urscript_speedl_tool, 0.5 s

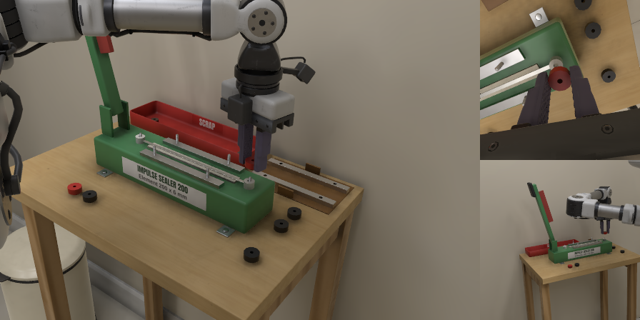R 38 370 657, 1 100 0, 69 0 -73, 23. Base. Camera 487, 2 49 87, 100 -5 0

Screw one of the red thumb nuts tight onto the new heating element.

speedl(in_tool([0.003, -0.007, 0.023, 0.00, 0.00, -0.46]), a=5)
rq_move(255)
set_base([0.000, 0.000, 0.000])
